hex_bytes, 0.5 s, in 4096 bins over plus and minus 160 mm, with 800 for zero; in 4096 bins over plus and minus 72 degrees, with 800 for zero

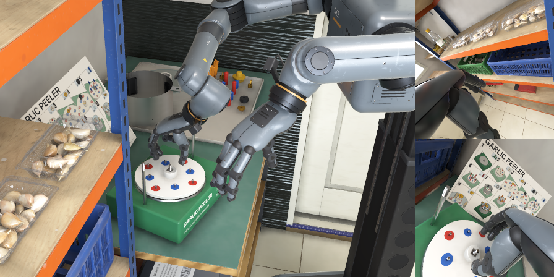R -71 807 1164, 0 100 2, -92 0 39, 50, tips 17 13 123, 27 81 125, 6 80 125, -13 40 67. L 87 573 784, 0 100 1, 81 -1 59, 96, tips 17 13 122, 29 -106 123, 6 -107 125, -18 -107 121. Base. Camera 958, 2 54 84, 100 -3 0

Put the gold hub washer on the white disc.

42F9B54699749B0A289E08008687FA7FD7B67FA8007BB7F9800800800800800800800800800000800800800800800800800800800800800800800800800
